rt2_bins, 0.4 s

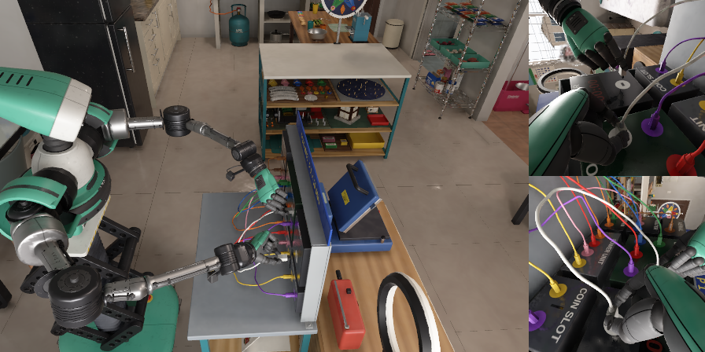R 658 -217 992, 78 2 -63, -2 100 0, 4, tips 15 35 125, 15 62 125, 6 45 63, -10 43 56, -22 42 51. L 693 -67 1052, 76 -5 -65, 10 99 5, 0, tips 21 -44 121, 15 -68 126, 7 -45 63, -10 -43 55, -22 -42 50. Base. Camera 566 -889 1840, 5 78 -62, 100 -6 2

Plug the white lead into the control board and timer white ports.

0 128 128 128 128 128 128 255 128 128 128 128 128 128 128 128 128 128 128 128 128 128 128 115 121 130 128 128 128 255 128 129 128 128 127 129 128 128 128 128 128 128 128 128 128 128 128 128
